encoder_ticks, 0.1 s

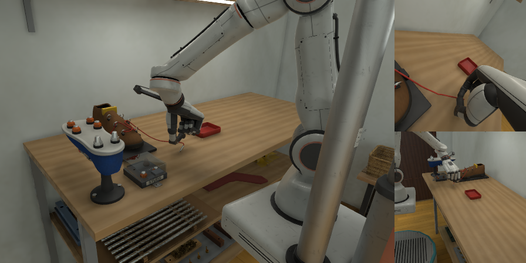R joints -32 7 123 -63 71 104, 511 120 35, 5 3 -100, 44 -90 0, 0, tips 24 58 156, 27 74 157, 9 64 89, -14 61 79, -31 59 72. Torso joints 390. Base. Camera -253 597 445, 75 -55 -37, -58 -82 4
1687,2127,3444,1327,2850,3226,0,24,58,156,27,74,157,9,64,89,-14,61,79,-31,59,72,390,0,0,2048

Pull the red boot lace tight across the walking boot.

1689,2170,3412,1327,2867,3232,0,25,65,152,27,68,154,9,63,90,-15,61,79,-30,59,72,390,0,0,2048
